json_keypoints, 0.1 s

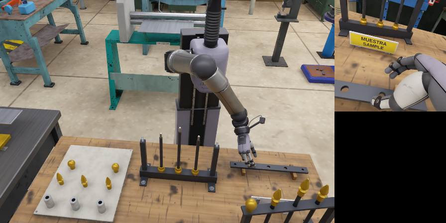R 445 138 58, 27 49 -83, 88 -48 0, 46, tips 13 10 104, 20 68 105, 5 68 105, -8 34 55. Base. Camera 1177 -276 906, -79 6 -61, 7 100 0
{"arm": {"points": [413.3, 80.1, 157.8, 416.5, 154.3, 58.0, 473.9, 122.5, 57.8], "thumb": [12.6, 10.2, 104.5], "index": [20.0, 68.4, 105.4], "middle": [5.3, 68.5, 105.2], "ring": [-8.3, 34.0, 55.3]}, "base": [0.0, 0.0, 0.000]}

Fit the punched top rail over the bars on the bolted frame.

{"arm": {"points": [433.2, 123.7, 159.5, 419.6, 183.7, 51.4, 481.5, 161.9, 51.4], "thumb": [12.7, 10.0, 104.5], "index": [20.0, 68.6, 105.4], "ring": [-8.3, 34.0, 55.4]}}
